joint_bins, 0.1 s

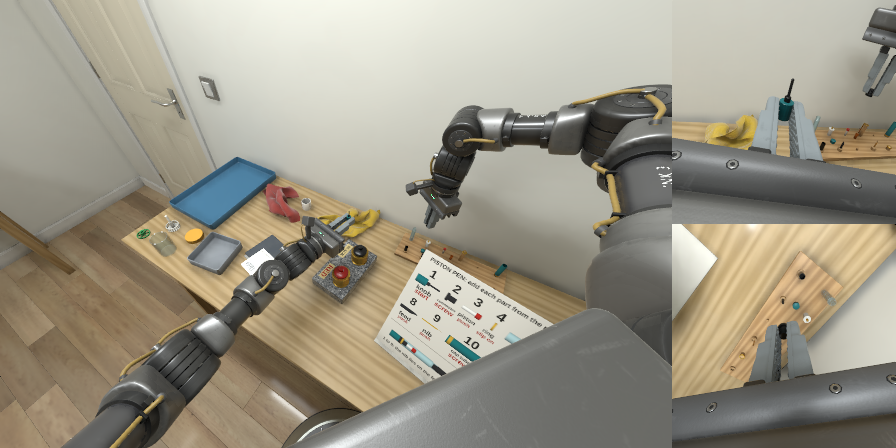R joints 98 55 -117 93 -70 3 -140, 505 -457 196, 0 0 -100, 100 -4 0, 8. L joints 39 -7 -60 55 -8 11 -152, 597 -238 194, 43 -90 0, -90 -43 -1, 12. Torso joints 875. Base. Head -20 48. Camera 124 -28 749, 63 -23 -74, -34 -94 0

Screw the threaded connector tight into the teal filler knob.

131 119 130 125 125 132 125 0 128 128 128 128 128 128 128 1 128 128 128 128 128 128
